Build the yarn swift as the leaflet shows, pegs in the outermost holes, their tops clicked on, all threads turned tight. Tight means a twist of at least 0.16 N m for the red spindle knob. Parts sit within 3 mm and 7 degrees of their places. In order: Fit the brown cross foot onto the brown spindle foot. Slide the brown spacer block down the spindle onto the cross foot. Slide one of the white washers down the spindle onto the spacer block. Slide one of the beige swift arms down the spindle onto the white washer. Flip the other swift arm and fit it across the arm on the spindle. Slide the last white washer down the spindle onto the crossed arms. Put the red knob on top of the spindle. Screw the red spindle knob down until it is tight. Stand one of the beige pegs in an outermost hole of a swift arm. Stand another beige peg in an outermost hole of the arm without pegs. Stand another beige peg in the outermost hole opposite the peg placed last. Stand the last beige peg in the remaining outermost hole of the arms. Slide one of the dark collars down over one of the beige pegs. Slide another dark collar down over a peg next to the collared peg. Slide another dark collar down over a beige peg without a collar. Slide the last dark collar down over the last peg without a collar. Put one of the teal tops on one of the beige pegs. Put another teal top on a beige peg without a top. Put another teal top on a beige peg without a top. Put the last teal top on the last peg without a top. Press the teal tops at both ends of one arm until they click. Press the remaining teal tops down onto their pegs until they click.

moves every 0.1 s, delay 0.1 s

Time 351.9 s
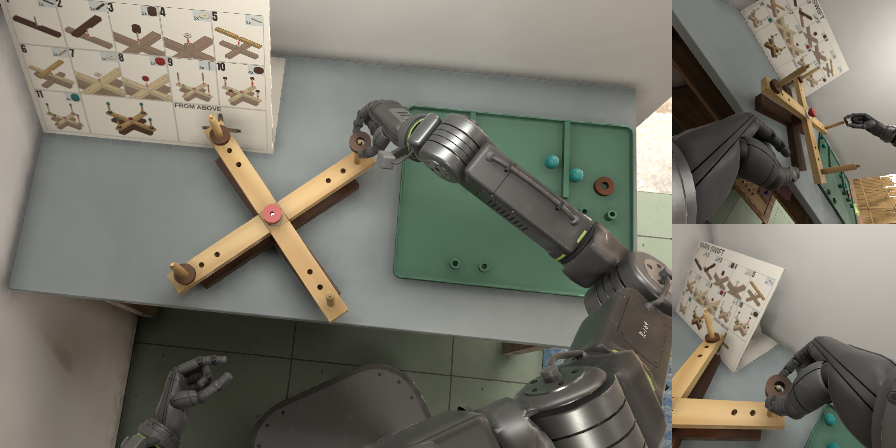C575 R514739347454588489477500597016t513518605i512557605m506538552r491535547l482535543e597703279 L461756261591499540536459416008t512475605i513446606m506463562r492467555l482467550e432708161

R500522500
R500532500501500500500
R500542499
R500546499
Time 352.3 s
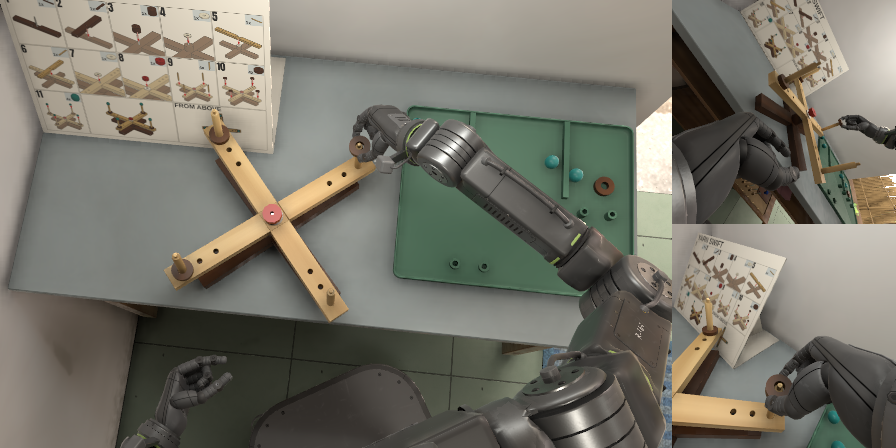C575 R514746347453588489477500597016t513518605i512557605m506538552r491535547l482535543e595704278 L461756261591499540536459416008t512475605i513446606m506463562r492467555l482467550e432708161

R500543499
R500533499
R501520499
hold
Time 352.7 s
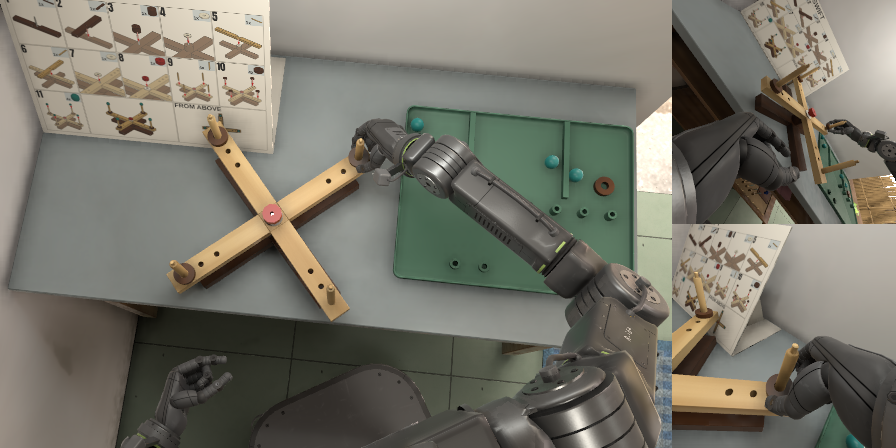C575 R514759347454588489476500597016t513518605i512557605m506538552r491535547l482535543e592708276 L461756261591499540536459416008t512475605i513446606m506463562r492467555l482467550e432708161

hold
hold
hold
Rt500516496i503484496r500501500
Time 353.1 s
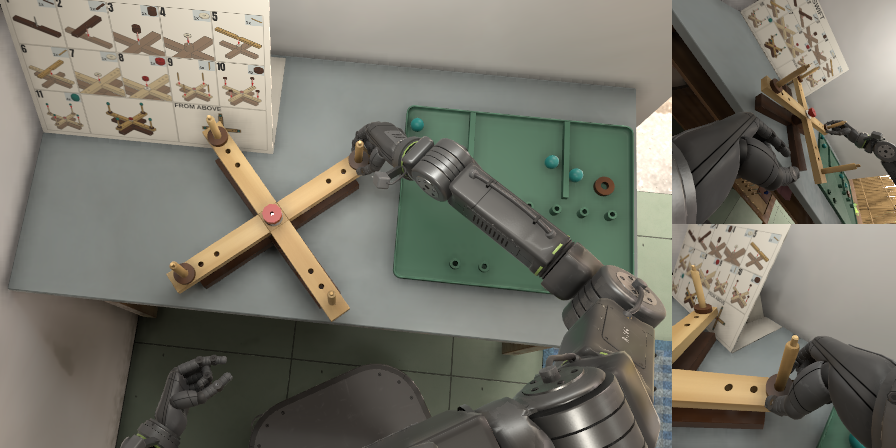C575 R514760347454588489477499597016t513518605i512557605m506538552r491535547l482535543e591708276 L461756261591499540536459416008t512475605i513446606m506463562r492467555l482467550e432708161

R500499499t500507499i501493499
Rt500499500i500501500r500499500
Rr500499500
Rt500498500i500501500
